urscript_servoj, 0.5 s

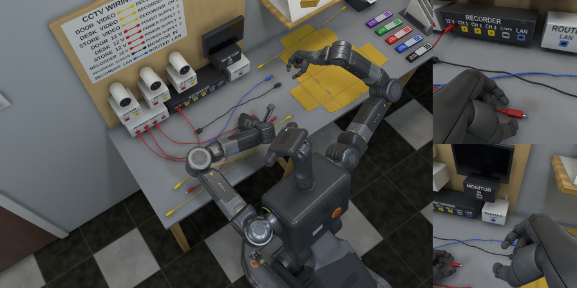R joints 150 75 -83 111 -78 88 -115, 463 -300 1056, 11 46 -88, 97 -24 0, 14, tips 14 27 124, 15 67 125, 7 44 74, -10 40 66, -21 39 59. L joints 117 3 -96 110 -134 89 -30, 513 -140 814, 28 -53 -80, -89 -46 -1, 17, tips 16 -24 124, 15 -68 126, 7 -44 74, -10 -40 66, -21 -39 59. Torso joints 99. Base. Camera -66 496 2246, 36 -27 -89, -64 -76 -3
servoj([2.6218, 1.3165, -1.4450, 1.9446, -1.3608, 1.5366, -2.0043]) # right
rq_move(218) # right
set_thumb([0.014, 0.027, 0.124]) # right
set_index([0.015, 0.067, 0.125]) # right
set_middle([0.007, 0.044, 0.074]) # right
set_ring([-0.010, 0.040, 0.066]) # right
set_little([-0.021, 0.039, 0.059]) # right
servoj([2.0370, 0.0541, -1.6724, 1.9177, -2.3324, 1.5509, -0.5223]) # left
rq_move(210) # left
set_thumb([0.016, -0.024, 0.124]) # left
set_index([0.015, -0.068, 0.126]) # left
set_middle([0.007, -0.044, 0.074]) # left
set_ring([-0.010, -0.040, 0.066]) # left
set_little([-0.021, -0.039, 0.059]) # left
set_torso([0.099])
set_base([0.000, 0.000, 0.0000])

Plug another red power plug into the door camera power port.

rq_move(220) # right
set_ring([-0.010, 0.041, 0.066]) # right
servoj([2.0107, 0.2139, -1.6704, 1.9797, -2.3986, 1.2556, -0.7100]) # left
rq_move(208) # left
set_thumb([0.014, -0.023, 0.125]) # left
set_index([0.015, -0.068, 0.125]) # left
set_ring([-0.010, -0.040, 0.065]) # left
set_base([0.000, 0.000, 0.0002])
